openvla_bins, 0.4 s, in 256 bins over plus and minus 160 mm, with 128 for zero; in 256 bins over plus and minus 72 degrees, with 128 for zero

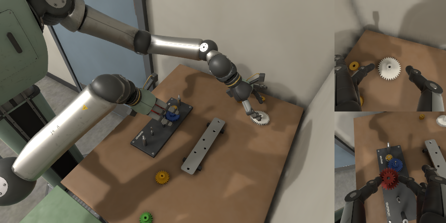R -38 -14 782, 43 20 88, 75 47 -47, 36, tips 0 -28 144, 23 78 145, 0 25 146, -23 78 145. L 349 -12 821, 71 63 32, -35 71 -61, 70, tips 0 45 145, 23 -101 131, 0 -43 146, -23 -103 129. Base. Camera 1527, -5 -66 -75

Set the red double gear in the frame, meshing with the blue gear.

137 125 139 128 128 128 42 128 125 130 128 128 128 128 133 130 128 127 128 128 128 128 128 128 128 144 128 128 128 128 128 128 128 128 128 128 128 128 128 128 128
